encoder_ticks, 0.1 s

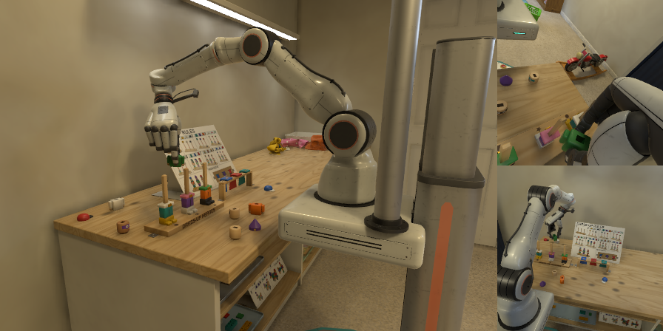R joints 3 43 65 -114 -121 94, 626 43 203, -6 -9 -99, -57 82 -5, 10, tips 21 44 176, 22 87 178, 9 64 89, -14 61 80, -31 60 72. Torso joints 491. Base. Camera -113 870 415, 47 -86 -21, -88 -48 0
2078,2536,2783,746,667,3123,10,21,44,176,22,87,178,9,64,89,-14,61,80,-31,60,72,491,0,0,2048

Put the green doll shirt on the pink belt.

2042,2535,2765,744,553,3079,0,22,55,173,23,76,174,9,63,89,-14,61,80,-31,60,72,491,0,0,2048
